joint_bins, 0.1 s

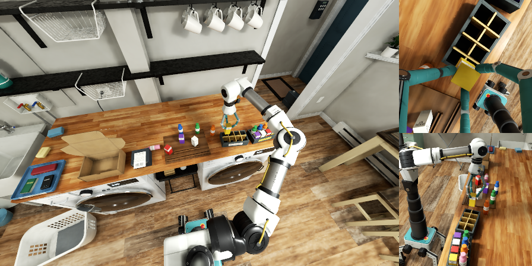R joints 125 41 -118 67 -73 100 20, 602 -319 1224, -2 -14 -99, -100 1 2, 36, tips 0 -23 198, 22 12 199, -22 11 199. Torso joints 419. Camera 59 -21 1935, 59 -10 -80, -18 -98 0

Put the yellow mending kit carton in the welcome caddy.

128 135 126 128 125 128 124 31 128 128 128 128 128 128 128 128 128 128
